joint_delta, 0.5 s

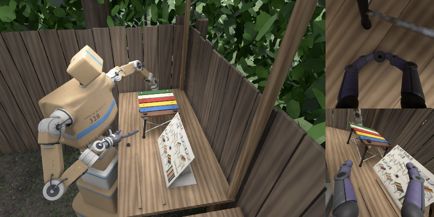R joints 21 39 -38 141 -41 -17 126, 274 2 292, 23 95 -22, 91 -13 39, 126, tips 0 -74 146, 0 74 147. L joints 46 87 -111 59 0 37 161, 229 688 21, 38 -15 -91, -37 -93 0, 24, tips 0 21 145, 0 -20 146. Torso joints 506. Base. Camera 790 -780 1151, -27 75 -60, 94 35 1

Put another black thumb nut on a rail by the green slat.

L560624617590270507350485t500490497i500514495 B500500500
